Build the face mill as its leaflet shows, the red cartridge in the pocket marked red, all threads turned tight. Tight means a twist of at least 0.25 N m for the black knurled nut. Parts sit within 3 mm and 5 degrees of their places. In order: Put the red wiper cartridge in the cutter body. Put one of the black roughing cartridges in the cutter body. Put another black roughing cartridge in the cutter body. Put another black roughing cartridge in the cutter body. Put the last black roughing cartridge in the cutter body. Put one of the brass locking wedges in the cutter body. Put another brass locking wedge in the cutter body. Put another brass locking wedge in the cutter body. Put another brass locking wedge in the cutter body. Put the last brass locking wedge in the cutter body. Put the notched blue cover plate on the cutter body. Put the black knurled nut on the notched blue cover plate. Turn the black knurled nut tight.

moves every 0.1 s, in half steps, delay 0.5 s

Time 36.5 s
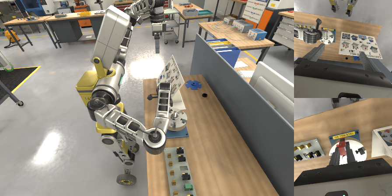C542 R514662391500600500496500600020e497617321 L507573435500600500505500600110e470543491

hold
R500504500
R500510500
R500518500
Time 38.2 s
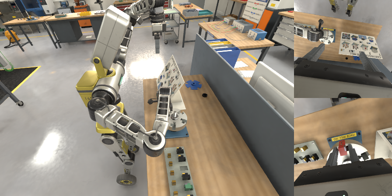C542 R514670391500600500496500600033e496621321 L507573435500600500505500600110e470543491

R514476463
R528492433
R539504407
R545510392
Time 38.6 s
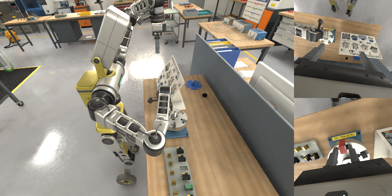C542 R514668390500600500496500600033e496619321 L507573435500600500505500600110e470543491

R546528387
R546546387
R541564399
R534574414
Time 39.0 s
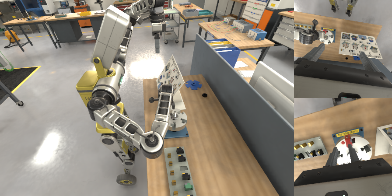C542 R517662383500600500496500600033e493617315 L507573435500600500505500600110e470543491

R523578445
R511572474
R503558494
R502544499
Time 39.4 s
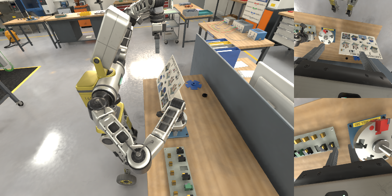C542 R526668359500600500496500600033e481618303 L507573435500600500505500600110e470543491

R501526502
R498512501
R500504500
hold
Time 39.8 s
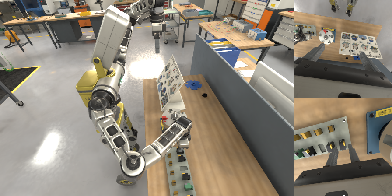C542 R531683346499600500496500600033e476622300 L507573435500600500505500600110e470543491

hold
hold
R501500502500500500467
hold
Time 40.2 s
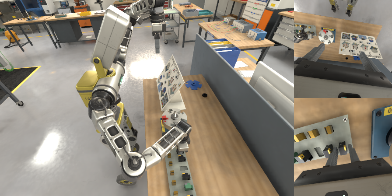C542 R531690346500600500496500600033e476625301 L507573435500600500505500600110e470543491

hold
hold
R500492500
R500480500
R500454500
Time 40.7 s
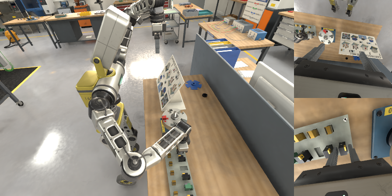C542 R531690346500600500496500600028e476625301 L507573435500600500505500600110e470543491

R500424500
R498400510500504500500e503458494
R495392525500514500500
R492392554500530500500
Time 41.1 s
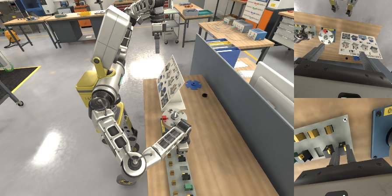C542 R531689346500600500496500600020e476625301 L507573435500600500505500600110e470543491

R489396585500550500500
R484406610500564500500
R482424620500570500500
R482448623500572500500e565454574 Le498500501
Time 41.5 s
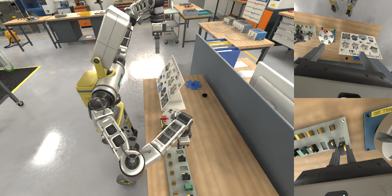C542 R531672348500600500499500600020e476619300 L507573435500600500505500600110e470543491

R482474623501574502500e557458576
R483492622500574500500e553472587
R483500622502572499500
R486504605502562499500
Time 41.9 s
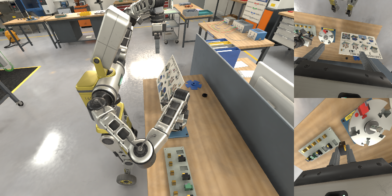C542 R528652367500600500536500593020e486612307 L507573435500600500505500600110e470543491

R488508579502548499500
R494522548502532499500
R498542522
R500556504500504500500
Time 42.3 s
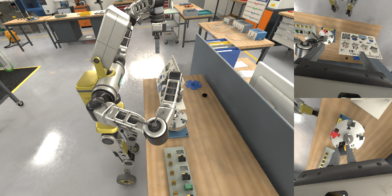C542 R525647393500600499578501562020e499605324 L507573435500600500505500600110e469543491

R500558500
R500544500
R500526500
R500510500
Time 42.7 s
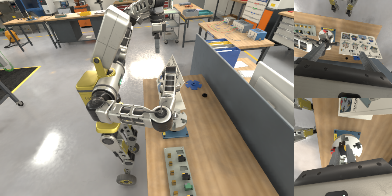C542 R523650408500600500594500535020e505604338 L507573435500600500505500600110e469543491

hold
hold
R500502500
R500508500503500501500
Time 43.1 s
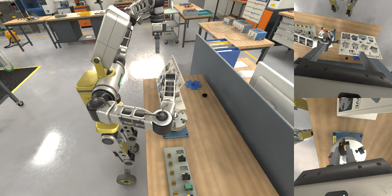C542 R523661408500600500594500535020e505610338 L507573435500600500505500600110e469543491

R500510500
R500508500
R498506501
hold
hold
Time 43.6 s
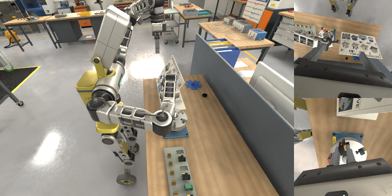C542 R523663408500600500594500535020e505611338 L507573435500600500505500600110e469543491

hold
R500502500
R500508500
R500518500
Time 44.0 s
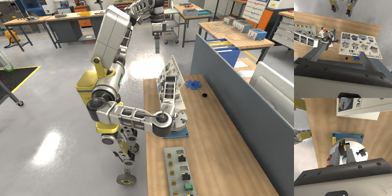C542 R523664408500600501594500535020e505612338 L507573435500600500505500600110e469543491

R500524500
R498522501
R500514500
hold
R501502502500500500513
hold
